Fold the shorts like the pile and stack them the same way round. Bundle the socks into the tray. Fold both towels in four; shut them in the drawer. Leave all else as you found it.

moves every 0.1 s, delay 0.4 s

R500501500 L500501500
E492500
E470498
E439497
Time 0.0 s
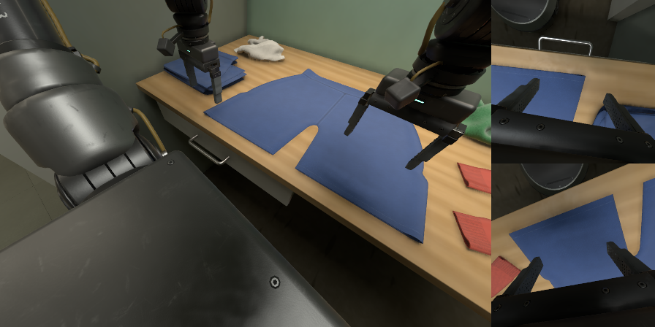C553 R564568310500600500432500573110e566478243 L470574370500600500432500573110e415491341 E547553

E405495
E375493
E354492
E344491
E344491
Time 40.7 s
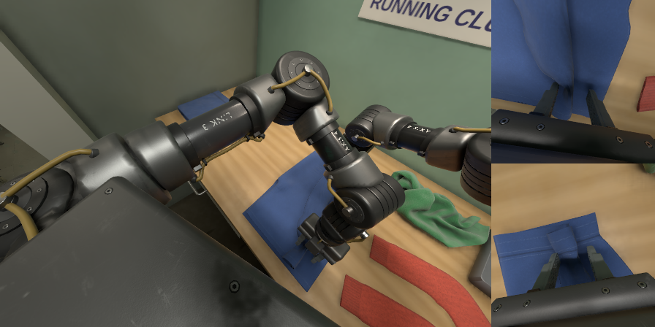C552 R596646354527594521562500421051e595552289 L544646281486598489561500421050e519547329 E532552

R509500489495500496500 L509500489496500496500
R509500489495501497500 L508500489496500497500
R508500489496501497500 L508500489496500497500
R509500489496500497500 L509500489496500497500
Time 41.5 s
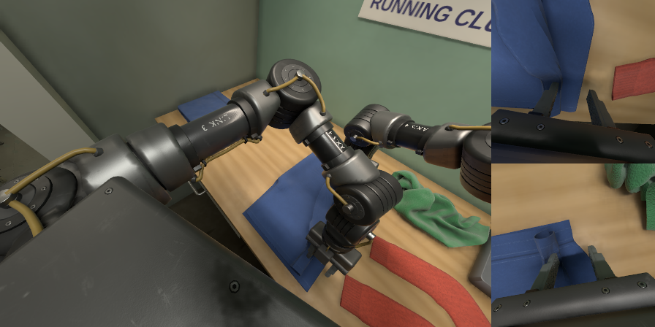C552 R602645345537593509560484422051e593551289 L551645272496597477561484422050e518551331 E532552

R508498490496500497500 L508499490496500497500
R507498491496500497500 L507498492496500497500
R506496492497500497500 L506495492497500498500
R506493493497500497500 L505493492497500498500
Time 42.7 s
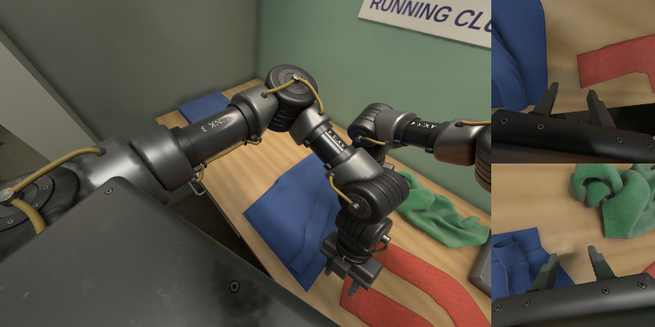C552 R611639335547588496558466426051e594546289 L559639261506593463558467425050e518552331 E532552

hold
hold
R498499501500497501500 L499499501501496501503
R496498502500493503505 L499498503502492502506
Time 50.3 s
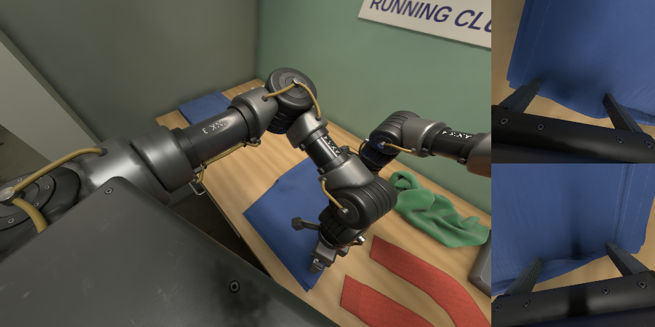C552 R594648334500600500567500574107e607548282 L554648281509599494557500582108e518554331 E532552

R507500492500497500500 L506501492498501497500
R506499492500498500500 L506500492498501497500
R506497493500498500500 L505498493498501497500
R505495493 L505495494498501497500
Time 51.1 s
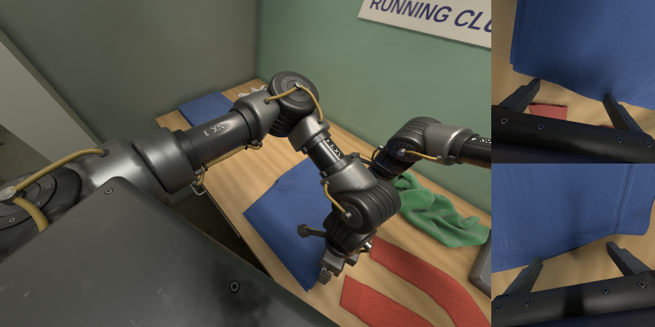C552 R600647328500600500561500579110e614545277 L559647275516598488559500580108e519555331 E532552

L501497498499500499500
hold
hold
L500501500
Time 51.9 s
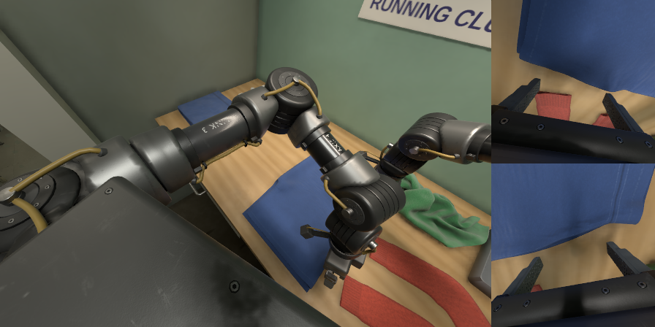C552 R602643326500600500560500580110e617542274 L561643272519597485560500580108e518554331 E532552

R501493498502502502500 L481491522506502506500
R501491496502503502500 L478490526507503507500
R501491495502503502500 L478490527507503508500
R500492496502503502496 L478491526507503508496e494478504
R499493496502503502500 L478492526507503508500
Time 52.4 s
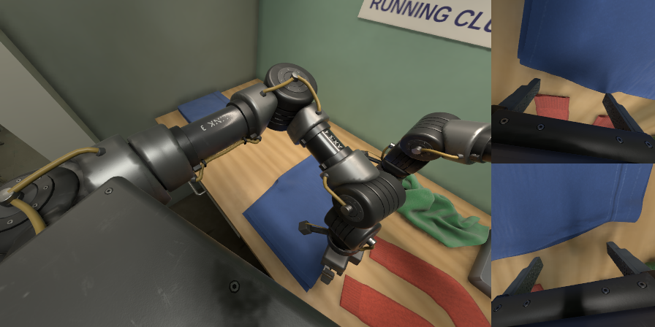C552 R602642325499600501562499579107e618541272 L557641277515598489561499579108e517550333 E532552

R498494496502504502500 L479493526507504508494
R498495496502504502500 L479495526507504508500
R497497497502503502497 L479497526507503508500e497485500
R496499497502503502500 L480498526507503507500e498480497
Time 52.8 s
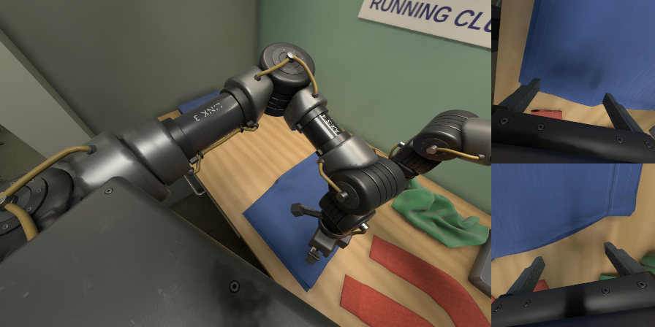C552 R602638324496600505565499576103e622539268 L549637288505600498565498576108e514541335 E532552

R495500496503503503500 L482499527507503507496e498480497
R494501494504503504500 L483501529507503507500e498487498
R492500493505503505495 L487501533507503506500
R489501492505503505500 L490502536506503506500
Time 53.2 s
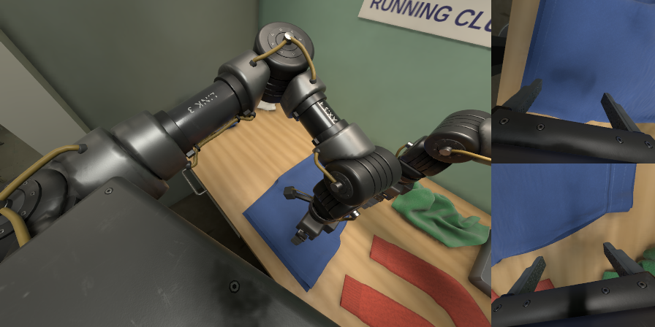C552 R601636322494600508569498573100e625538265 L540635298494600508569498573102e512535335 E532552

R486501491505503505500 L493502540506503506496
R484501490505503505500 L496502540506503506500
R483501489505503505496 L498502538507503506500
R482501487505503505500 L500502536507503506500
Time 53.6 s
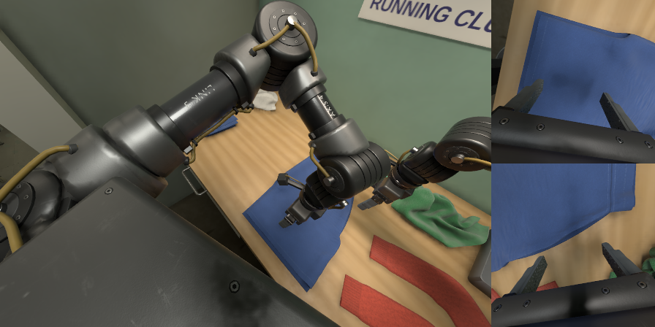C552 R599636320489598514572498569095e630540260 L534635311486597518572498569098e511531336 E532552

R481501487505503505500 L502503532507503506495
R480501487505502506500 L503503529506502505500
R478504487506502506494 L504505524505502504497
R476506486506502506500 L504507522504502504500e509505492
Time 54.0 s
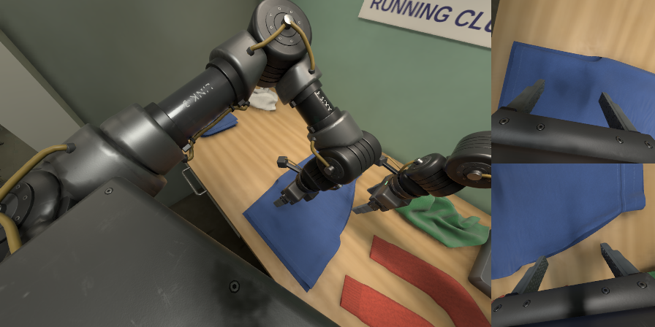C552 R592636316483596522575498566091e635542254 L533635327479594526575498566094e510532336 E532552

R473510485506502506497 L504510519504502504496
R470512485506501506500 L506512517504502503500
R470514486506501506500e503521496 L506512514503501503500
R476511489505501505500 L505511510502501502500
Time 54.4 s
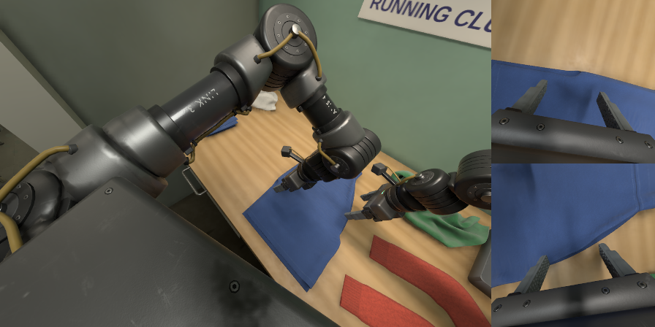C552 R584636310477593530577499563085e639547249 L534637338473590534577499564086e513534334 E532552

R484507493503501503500 L503507506
R492503496 L502504502501501500500
R497502499500500500497
R500501500500500500497
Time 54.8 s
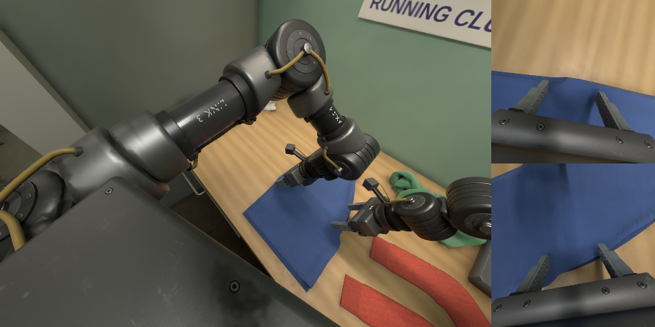C552 R572640305471588538579500562082e640555247 L536640345469587538578500562082e517538331 E532552

hold
hold
hold
R500503500 L500503499
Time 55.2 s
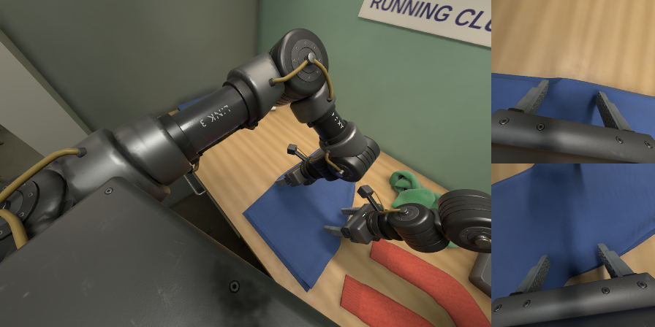C552 R569642304470587539579500561079e640556247 L537642346469587540579500561082e517539331 E532552

R500507500 L501507499
R500510500 L501510498
R501511500 L502511498
R501511500 L502511498
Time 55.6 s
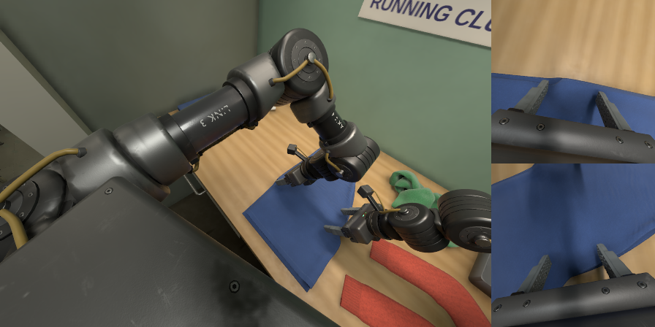C552 R569642304469587540579500561079e640556247 L537642346469587540579500561082e517539331 E532552

R500511500 L502511497
R499509500 L501509498500500500497
R499506501 L500506499
R499505501 L499505501
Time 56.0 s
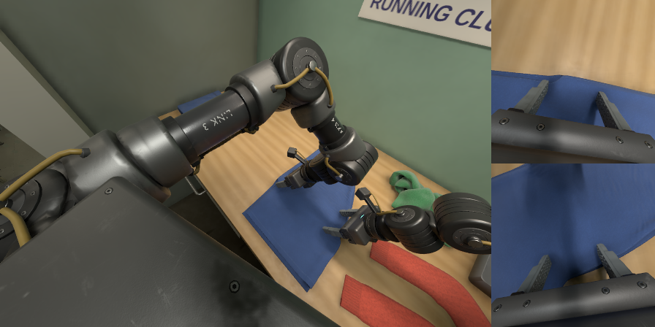C552 R570646304470587539579500561079e640559247 L537646345469587540579500561082e518543330 E532552

R499504501 L499504501
R499504501 L499504501
hold
hold
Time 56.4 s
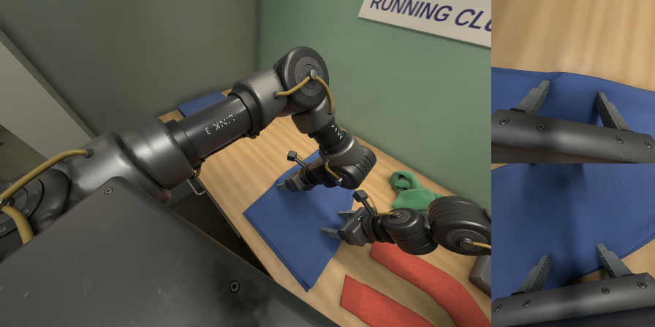C552 R569648304469587540579500561079e639562247 L538648345469586540579500561079e519545330 E532552

hold
R499504501500500500494 L499504501500500500494
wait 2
L499504501499500500500
R500504501500500500493 L499504501499500500493
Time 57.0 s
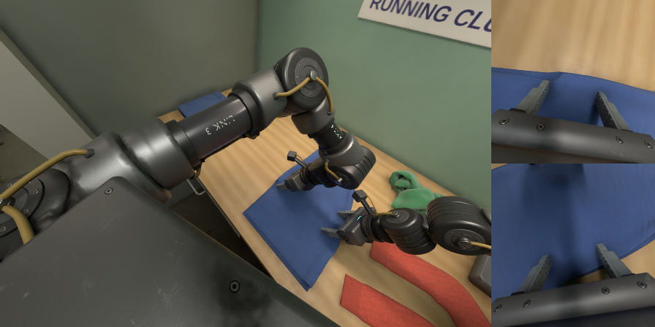C552 R569648304470587540579500561079e639562247 L538648345469586540579500561079e519545330 E532552

hold
hold
hold
R500504501499500500494 L499504501500500500493
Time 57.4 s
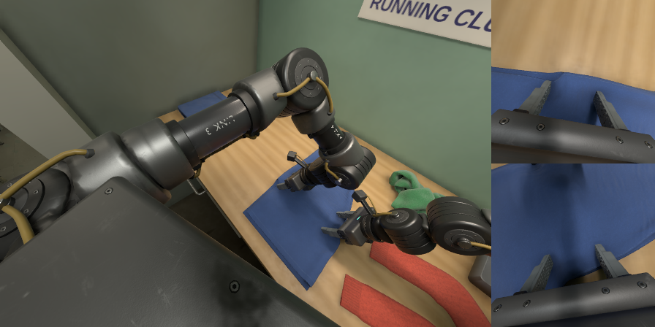C552 R569648304469586540579500561067e639562247 L538648345469586540579500561068e519545330 E532552

hold
hold
hold
R500505501500500500493 L500504501499500500494
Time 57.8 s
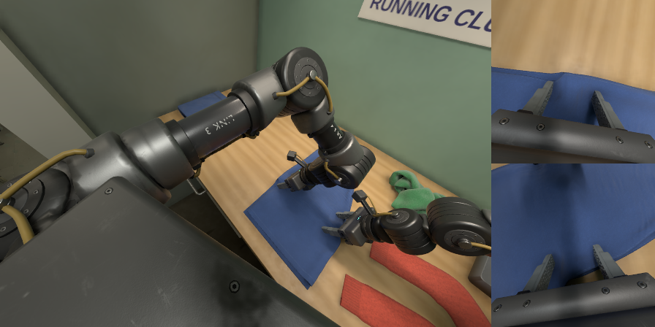C552 R569648304469586540579500561061e640562247 L538648345469586540579500561061e519545330 E532552

hold
hold
L499505501500500500500
R501504500499500499493 L499505501500500500493
L500504501
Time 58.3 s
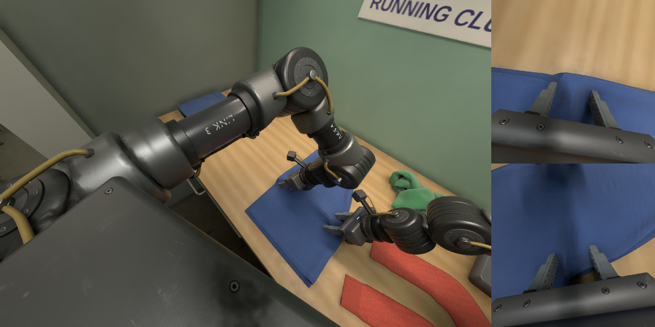C552 R569648305469586540579500561055e640562247 L538648345469587540579500561055e519545330 E532552

R500505501
hold
R500505501500500500494 L500505501500500500493
hold
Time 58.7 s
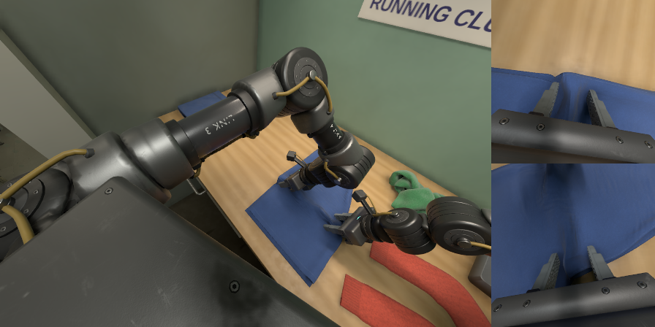C552 R569648304469586540579500561048e639562248 L538648345469586540579500561049e519545330 E532552

R501504500
hold
R501505501499500500493 L500504501499500500494
hold
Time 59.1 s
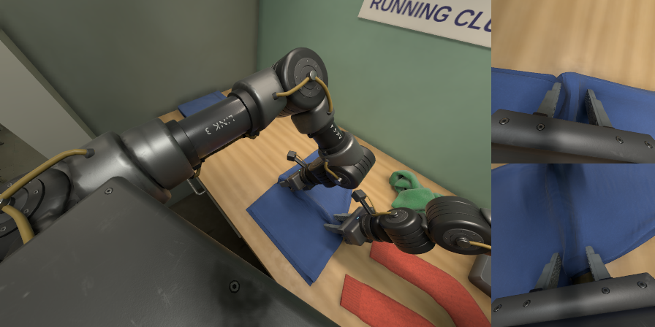C552 R569648305469586540579500561043e639562248 L538648345469586540579500561042e519545330 E532552

hold
hold
R500505500500500500493 L499505501500500500492
hold
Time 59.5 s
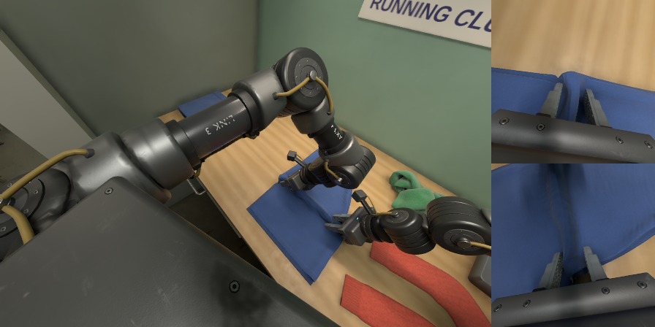C552 R569648305469586540579500561037e640562247 L538648345469586540579500561037e519545330 E532552

hold
L500504501
R501505500499500499493 L500504501499500500494
hold
hold
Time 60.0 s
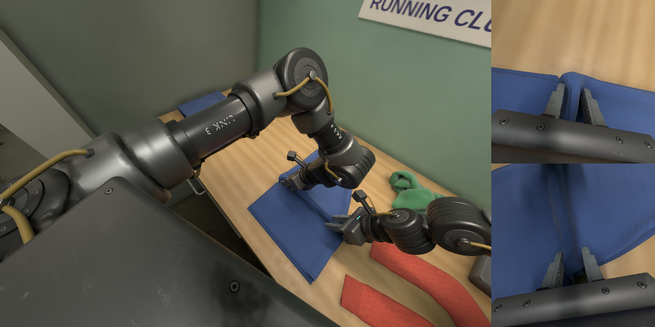C552 R569648305469586540579500561030e640563247 L538648345469586540579500561030e519545330 E532552

hold
R500505501499500500492 L499505501500500500493
hold
R500505500
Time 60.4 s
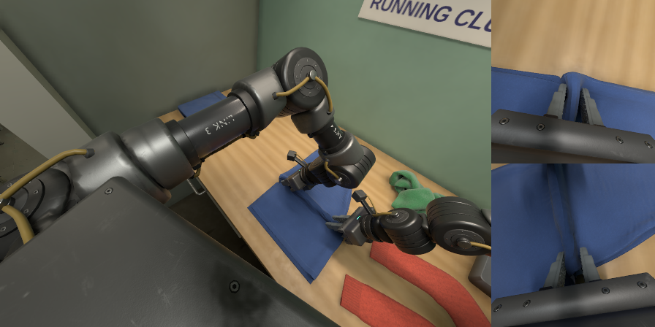C552 R569648305469586540579499561025e640562247 L538648345469587540579500561025e519545330 E532552

L500504500
R500505500499500500493 L500504500499500500492
L500505501
hold
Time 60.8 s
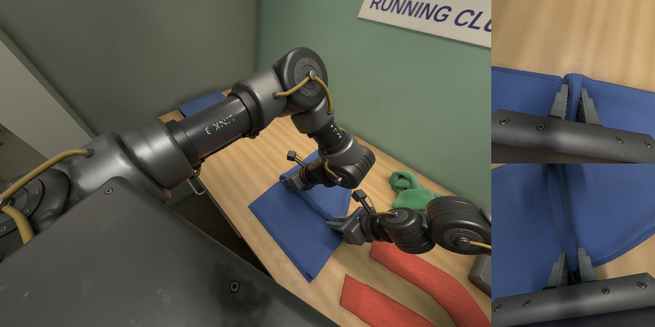C552 R569648305469586540579500561018e639562248 L538648345469586540579500561018e519545330 E532552

L499505501500500500500
R501505500500500500492 L500504501500500500494
hold
L500505501
hold
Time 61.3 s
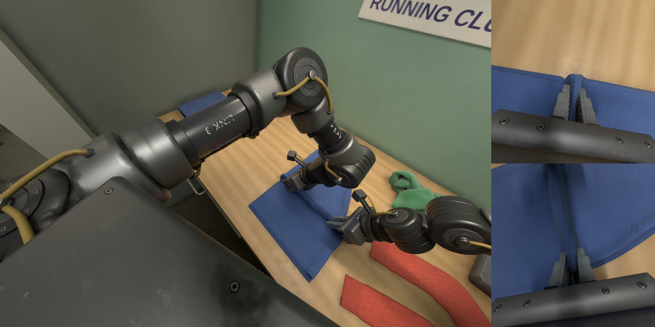C552 R569648305469586540579500561016e639562248 L538648345469587539579500561013e519545330 E532552

R501505500499500500495 L500505501500500500495
hold
R501506501
L501504501
